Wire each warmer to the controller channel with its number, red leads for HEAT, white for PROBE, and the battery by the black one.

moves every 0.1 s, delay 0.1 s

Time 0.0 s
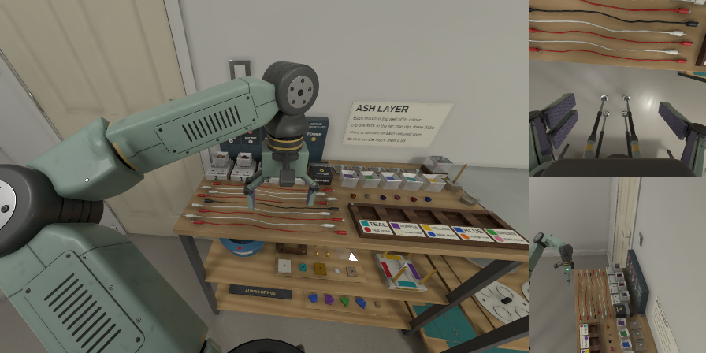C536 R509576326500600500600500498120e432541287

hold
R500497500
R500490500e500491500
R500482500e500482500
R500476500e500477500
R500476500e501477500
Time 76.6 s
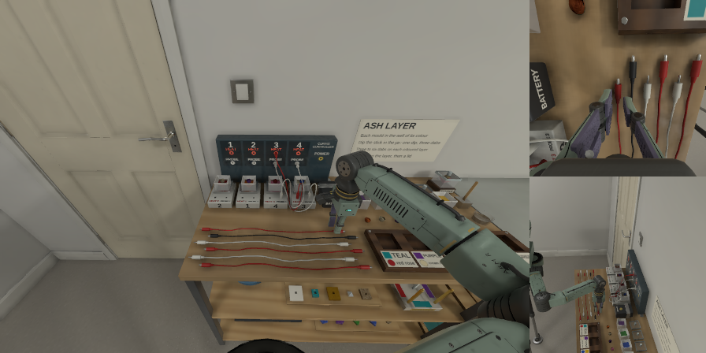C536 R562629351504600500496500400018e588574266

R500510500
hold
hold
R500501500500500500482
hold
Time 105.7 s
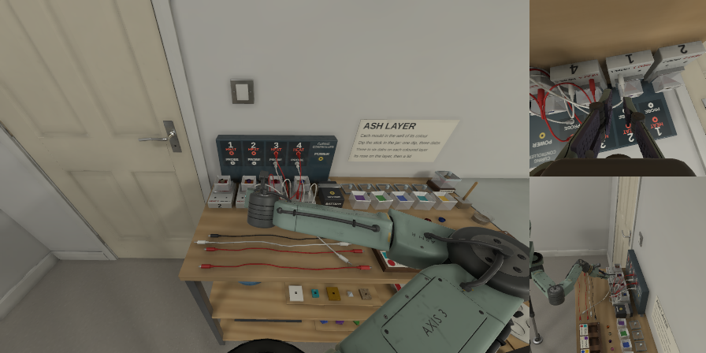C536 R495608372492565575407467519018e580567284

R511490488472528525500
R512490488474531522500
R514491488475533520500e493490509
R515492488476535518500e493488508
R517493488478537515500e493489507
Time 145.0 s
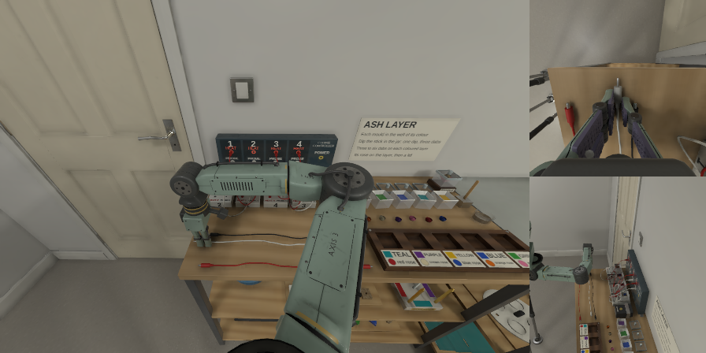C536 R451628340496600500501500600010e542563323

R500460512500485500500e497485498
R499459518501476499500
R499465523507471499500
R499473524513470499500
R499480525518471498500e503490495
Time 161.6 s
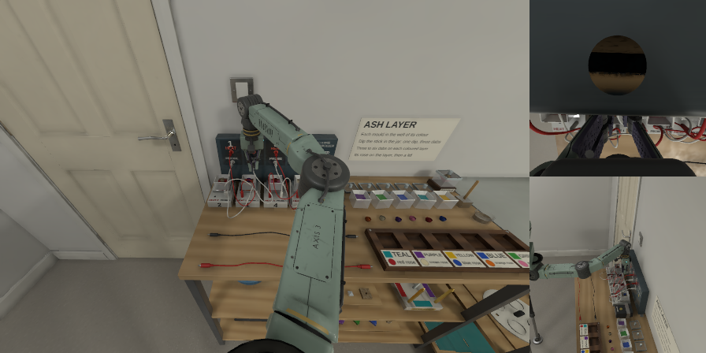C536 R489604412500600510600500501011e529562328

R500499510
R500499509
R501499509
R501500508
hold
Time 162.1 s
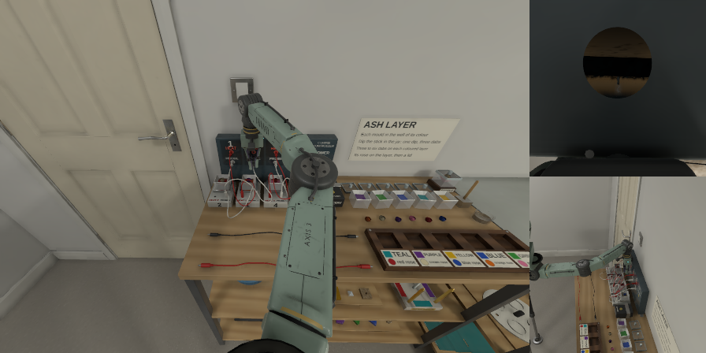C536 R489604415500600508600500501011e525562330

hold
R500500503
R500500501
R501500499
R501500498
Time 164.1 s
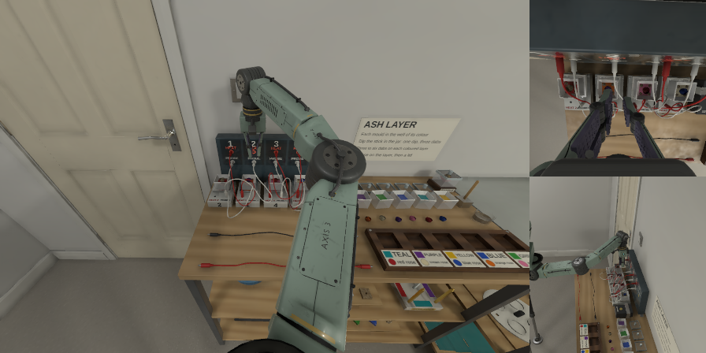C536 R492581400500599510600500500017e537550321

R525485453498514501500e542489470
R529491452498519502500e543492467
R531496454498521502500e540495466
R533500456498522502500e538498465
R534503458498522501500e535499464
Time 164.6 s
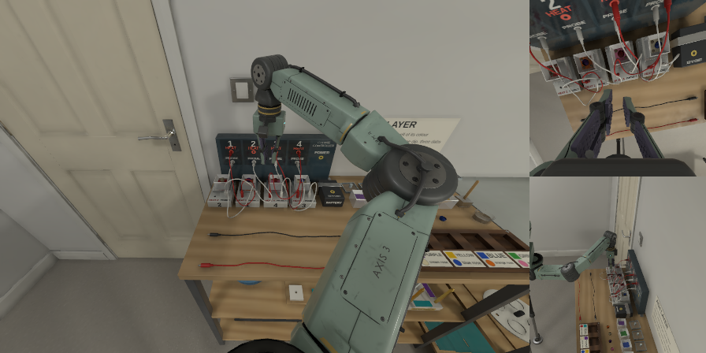C536 R507576376501600509595502468017e559546303

R537505458497523501500e534500460
R538507459497523502500e531501459
R540509460498523502500e530503456
R540510462498523501500e527504455
R540512464498522501500e523505455
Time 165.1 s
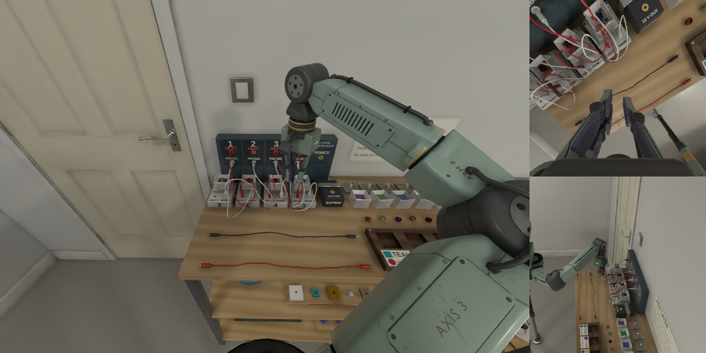C536 R527580355502600506574503433017e575547281

R541514464498522501500
R541515466499522501500
R542516467499522500500
R542518469499521500500
R541520470498520500500e509509456
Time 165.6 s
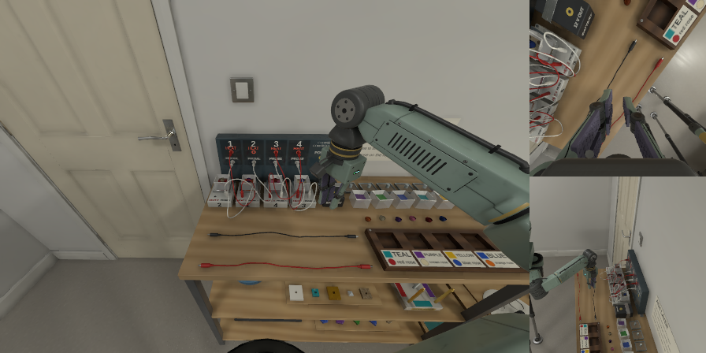C536 R551589335502600504539503408017e585552256

R540523471498520500500e506509458
R541526472499520500500e504511460
R539531475499520500500
R537535477499519500500
R529537482499514499500
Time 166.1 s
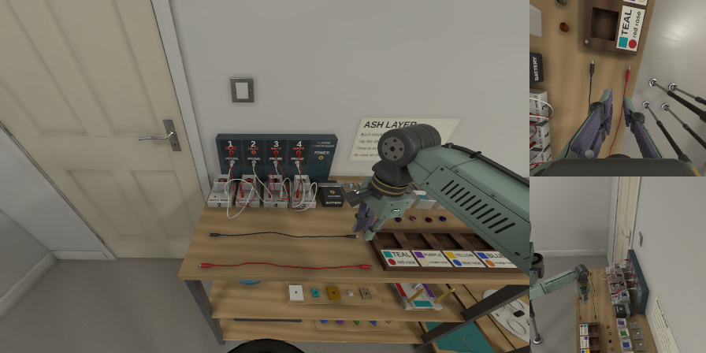C536 R571605322503600501505501400017e587559236

R521536487499510499500
R512530493
R505522497e501509495
R501512499e500502498
R500504500
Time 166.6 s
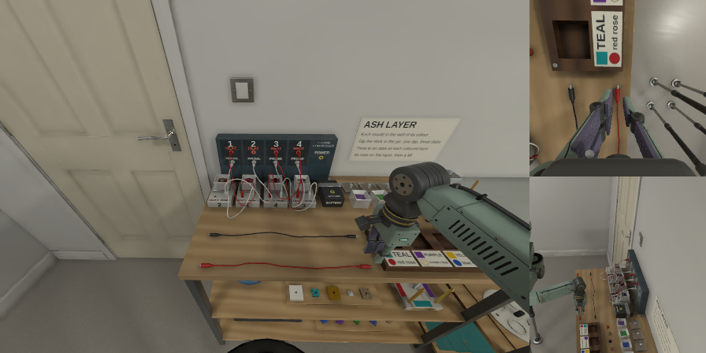C536 R575617319503600500499500400017e588566230

hold
hold
R495505500
R490512500
R488519500
R489523500
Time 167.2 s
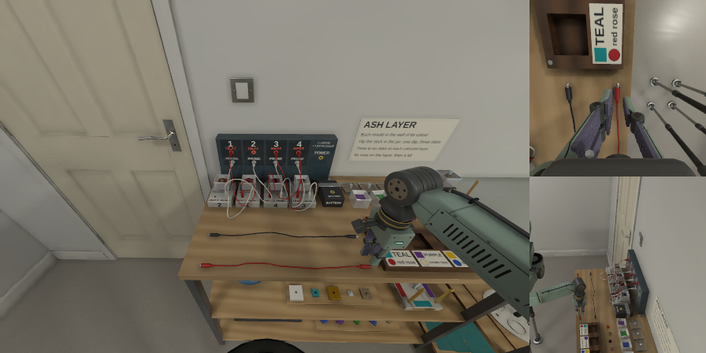C536 R573620319504600500499500400017e588568231

R493522500
R496519500
R499514500
R500509500e500501500
R500504500
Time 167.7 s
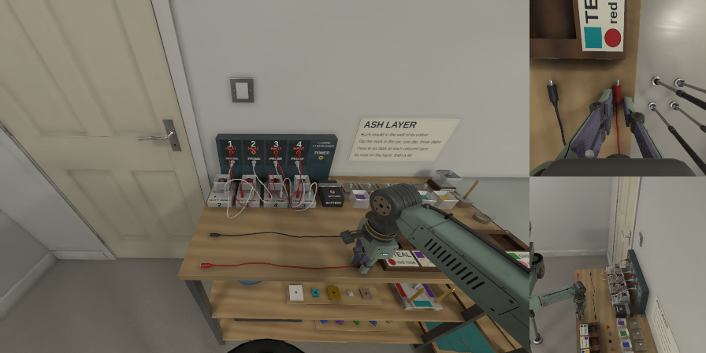C536 R570630319503600500499500400017e589572231

hold
R500501500
R500501500500500500483
hold
hold
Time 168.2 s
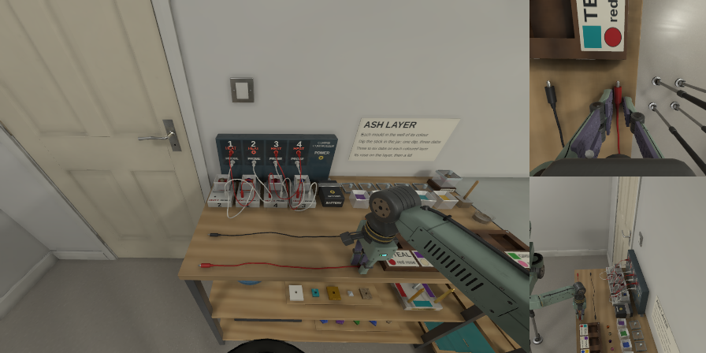C536 R570631319503600500499500400012e589572231

hold
hold
hold
hold
hold
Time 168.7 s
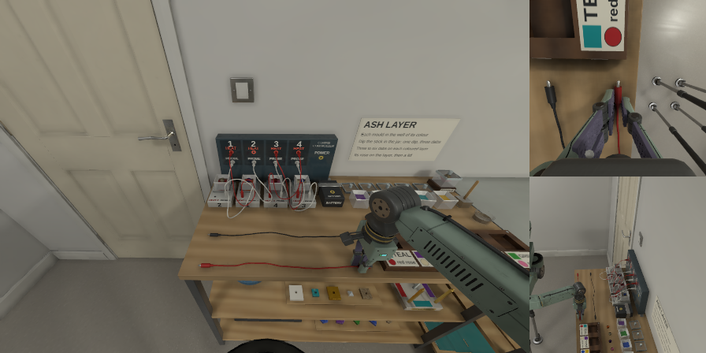C536 R570631319503600500499500400010e589572231

R499487501
R497472503
R492458509500498500500
R486453514500495500500e498476519
R480454521500490500500e497474527
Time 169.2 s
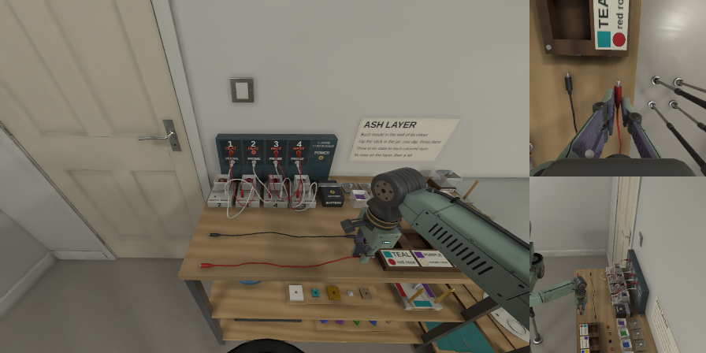C536 R566612323504600501504500400010e588565236

R476458525500486500500e496476534
R472464529500482500500
R470468532500480501500
R468472534500479501500
R467477534501479500500
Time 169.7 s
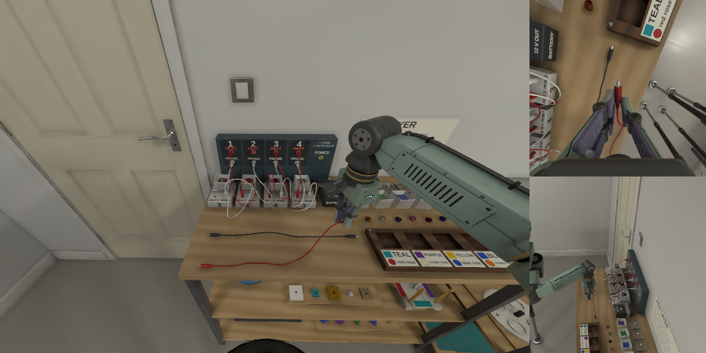C536 R551595340502600501538500407010e586555257

R466480536501479500500e487489545
R465482537501479500500e484489545
R465484537501478500500
R464487537501478500500
R465489538501478500500
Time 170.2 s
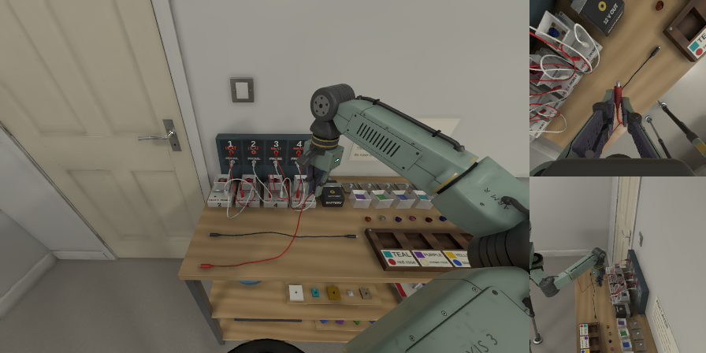C536 R534587357502600503567501426010e577551281

R464490539501478499500e474496543
R464492539502478499500e472496540
R463494540502478500500e469498540
R464496540502478500500e467500539
R464498540502479500500e465501537
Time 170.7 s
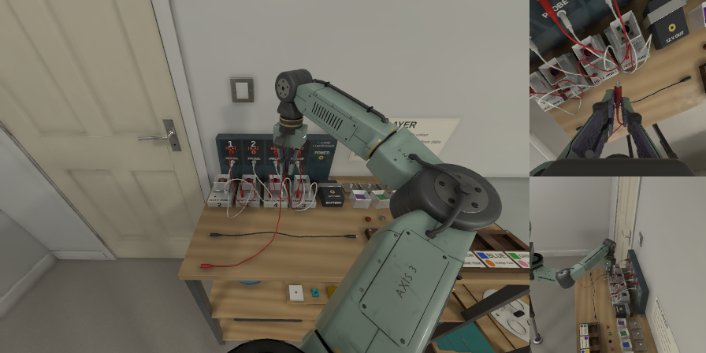C536 R515583378501600504591501459010e561550303

R464500540502479499500e462502535
R464503541502479499500e458503535
R465506542502480499500e456505532
R466509542502482499500e454506529
R471513538502489500500e458507524
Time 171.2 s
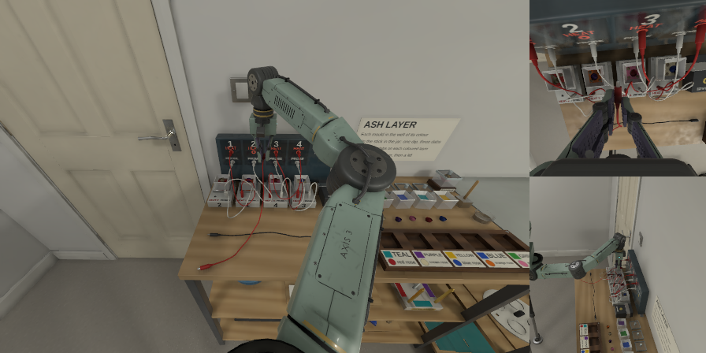C536 R496584399500600506600500494010e538552321

R476515534502494500500
R485516524
R493516515
R499510508
hold
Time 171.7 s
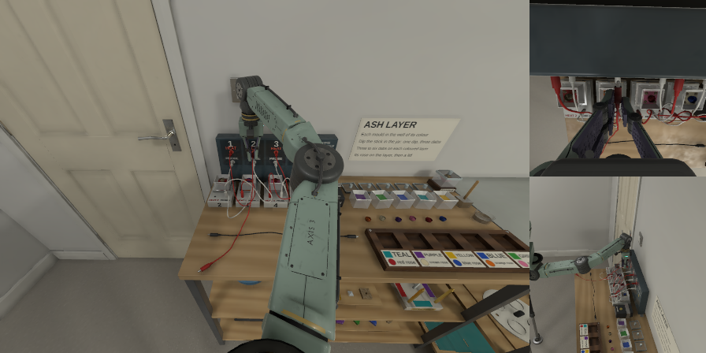C536 R488592410500600507600500500010e525556328

hold
hold
R500500502
R500500504500499500500
R500501504
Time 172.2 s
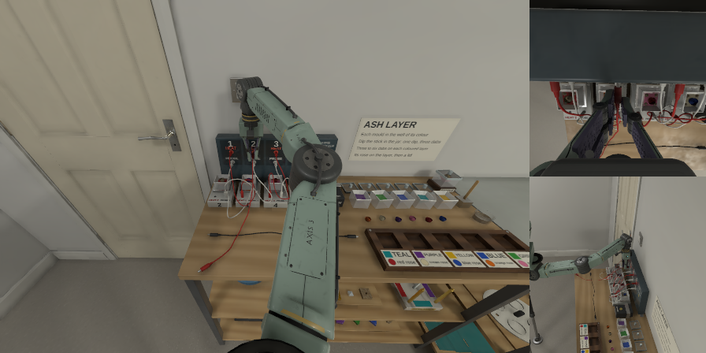C536 R488592411500600507600500500010e525556328

R501501503
R501500504
R500499504
R499500505
R500499506
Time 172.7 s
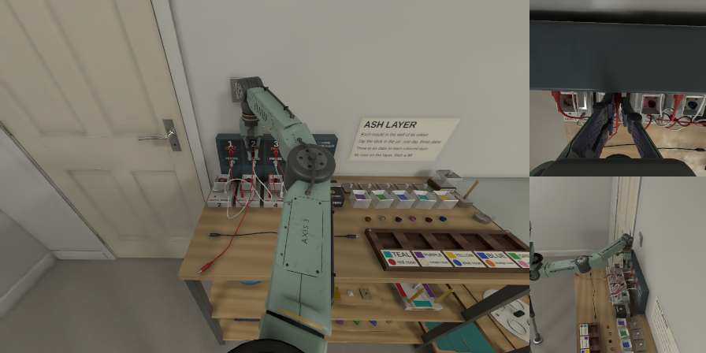C536 R489592413500600507600500500010e522556329

R500500507
R500500508
R500500508
R501500507
hold
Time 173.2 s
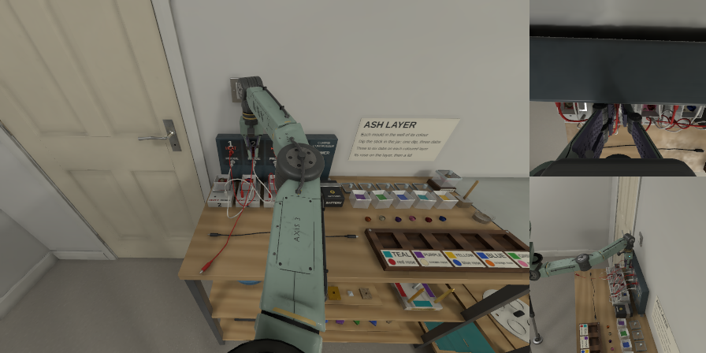C536 R489592415500600506600500501010e517557330

hold
R500500503
R500500500
R500500499
R501500498
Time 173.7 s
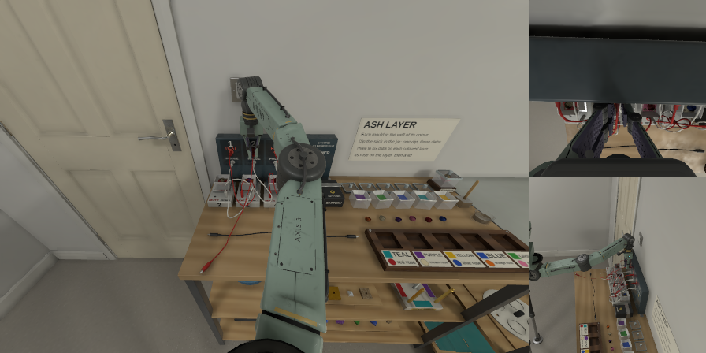C536 R488592415500600507600500500010e519556329

hold
hold
R500499498500500500510
hold
hold
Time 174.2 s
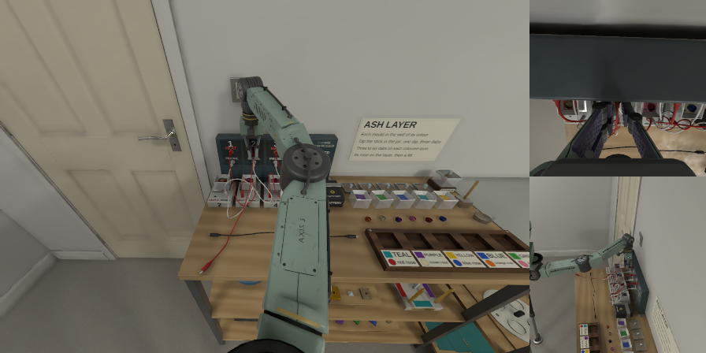C536 R489592415500600508600500501017e521556329

hold
R500501500
hold
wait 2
R500486495500500500497
R499472488
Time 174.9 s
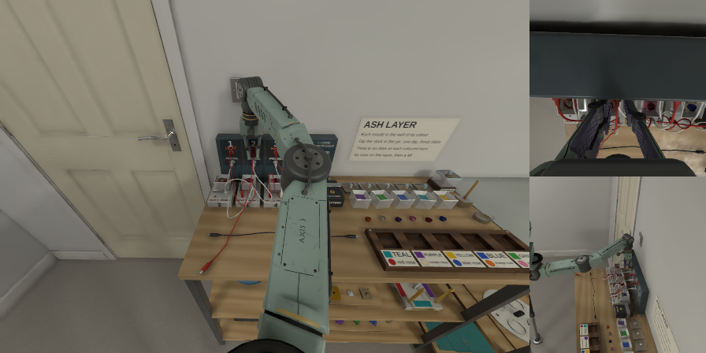C536 R489590414500600508600500501020e521556329

R498464474e516479489
R496466461499500500500e528479483
R494474451e535484481
R491484445498500500500e536490481
R488493441e534494482
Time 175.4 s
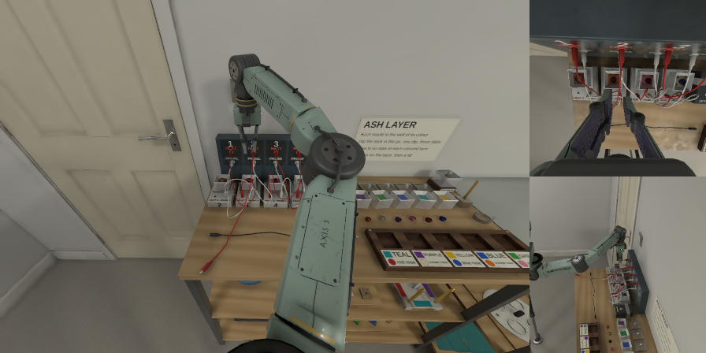C536 R486575393500600508600500501018e535547320

R486499442497499501500e529496483
R485503442497494501500e525500485
R484506446497487500500e519502489
R484509451497478500500
R485510456497470499500
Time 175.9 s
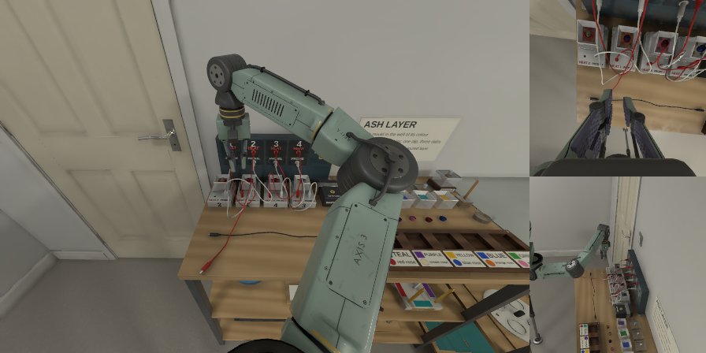C536 R477577363500600505597499523018e548547313

R486510462497467499500
R486510465498466500500e504510502
R487511468498466500500e505499496
R488512469498465500500e504500497
R488512472498466500500e501509503
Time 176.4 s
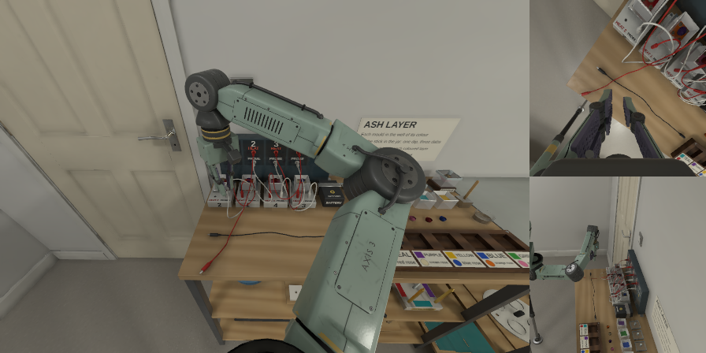C536 R471582347499600503570499571018e551550313

R488513473499466500500e500507503
R489514475499467500500e500501500
R489514475499466500500e499505503
R489515478499466500500e497511507
R489516478499465500500e498505504
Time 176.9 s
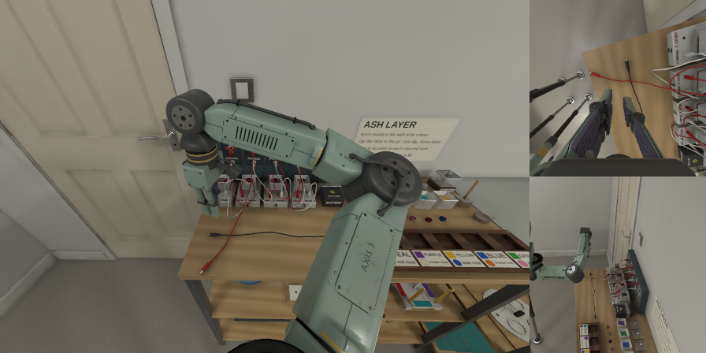C536 R465589333499600501515500599018e550554315

R489517479499466500500e497504504
R490517480499466501500e496514508
R490520482499466501500e497511506
R491522483499466501500e497504503
R491524484500467501500e496511506
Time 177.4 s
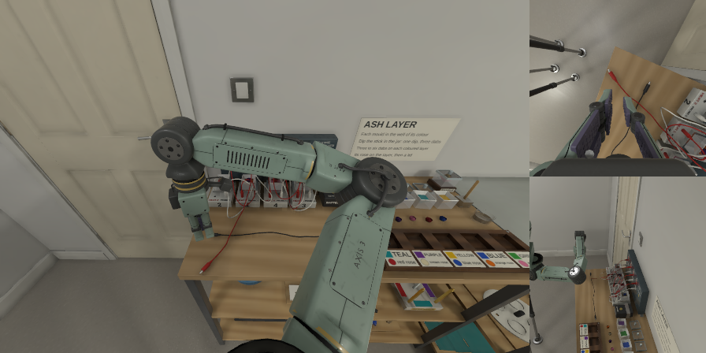C536 R460599323499600499454501589018e549557317

R492527485500467501500e496522510
R494529489499470501500e496526510
R495528492499475501500
R497525495500481501500
R498520498500487500500
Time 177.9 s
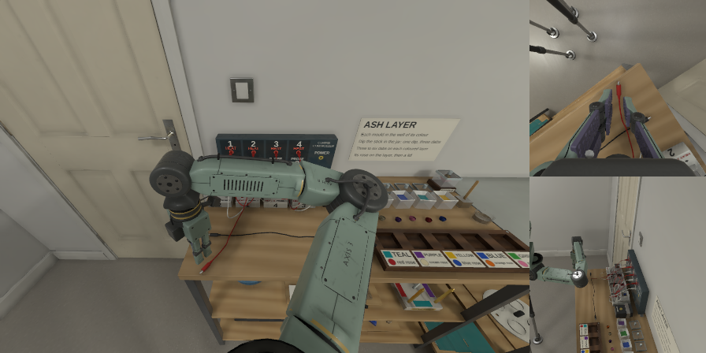C536 R457615318498600497416500554018e547569321

R500510500500494500500
R500503500500498500500
hold
R500500500
R501501501
R503506504500502500500
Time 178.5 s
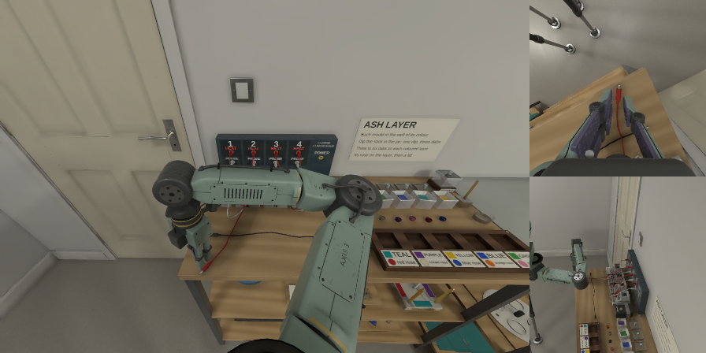C536 R457617318498600497414500551018e547571322

R505512508500503500500
R506518510500505500500
R506522509500505500500
R504522506500504500500e506509497
R501519503e504505498
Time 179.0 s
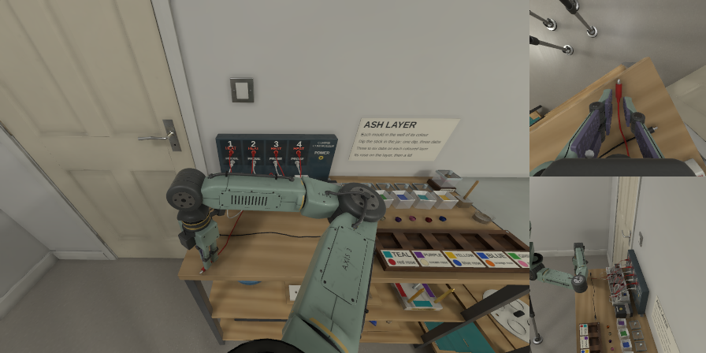C536 R459626322498600497418500557018e550577320

R500513501e500506500
R500510500e501505500
Re500501500
R500502499
hold
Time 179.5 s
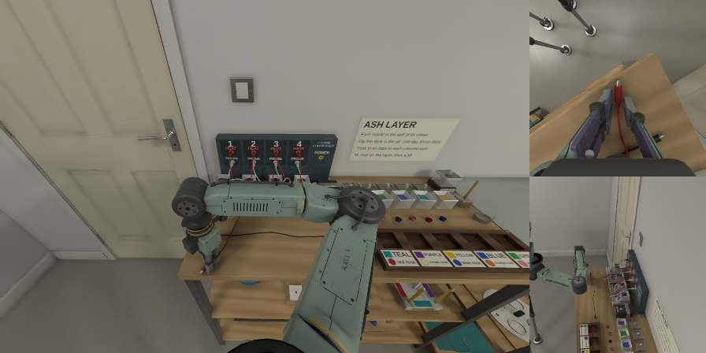C536 R459630322498600497418500558017e550578320

R500501500500500500482
hold
hold
hold
hold
hold
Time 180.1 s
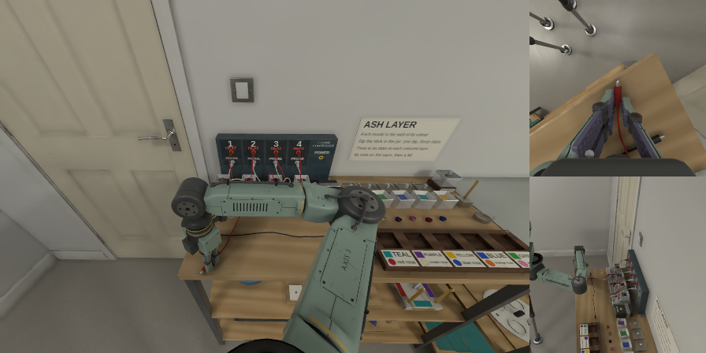C536 R459630322498600497418500558011e550578320

hold
hold
R499486503500498500500
R499470507500496501500
R497459518501490501500
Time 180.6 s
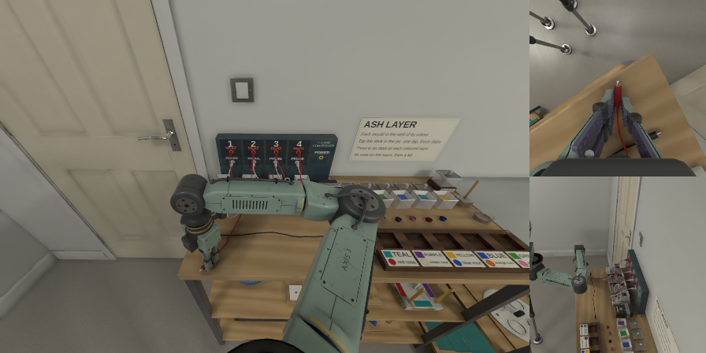C536 R459625323498600497417500555010e550576320

R495456530503485500500
R493463537512483500500e490479503
R493471540522483500500e498477498
R494478540529484500500
R494483540531485500500
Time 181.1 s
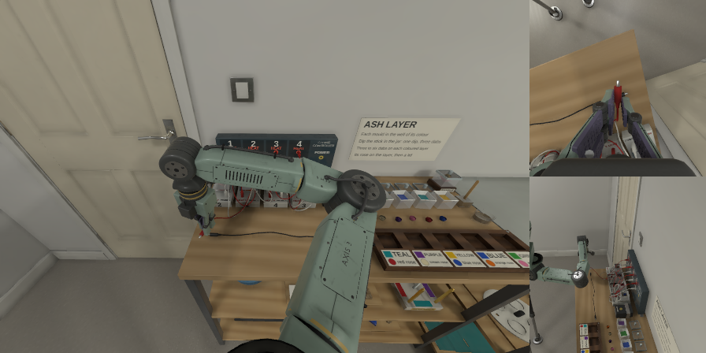C536 R456607342496597523405489528010e547566321

R494488539532486499500
R494490539533488497500
R494493538534489496500e505489494
R495496538535491496500
R495499536535492495500
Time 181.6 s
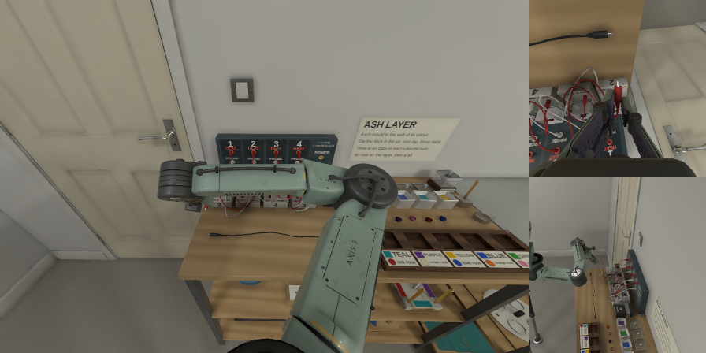C536 R453602364491565576401488498010e549561318

R495502535534493495500
R494507535534494495500
R495512534534496495500
R496518531531498498500
R496523525525499500500
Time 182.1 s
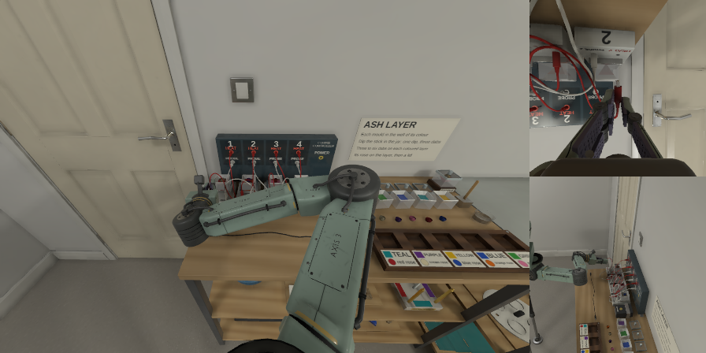C536 R451606380488519598401500488010e544567323

R498524517515499501500
R499521510506499501500
R500513505
R499504501500500500500
R500501500
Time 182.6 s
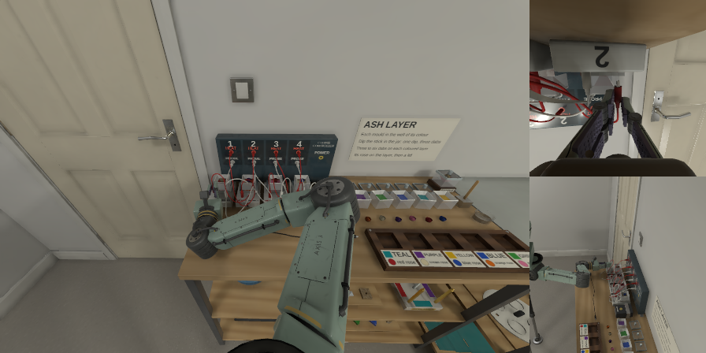C536 R450614386487505599401501487010e540575326

hold
hold
R500503500
R499505500499500499500
R499505500
R500504500
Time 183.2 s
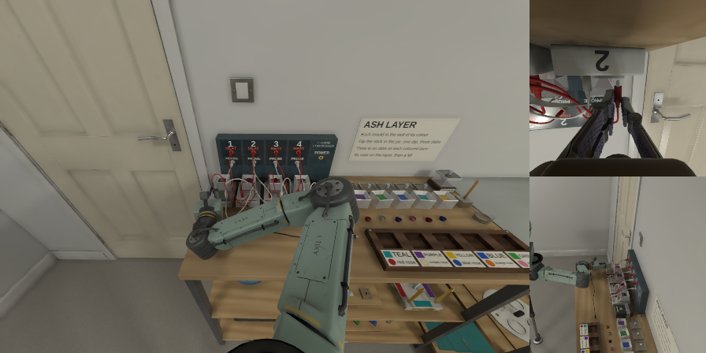C536 R450616386488506599401502487010e540576326

R501504500
R500504501
R500504501
R500504500
R500505500
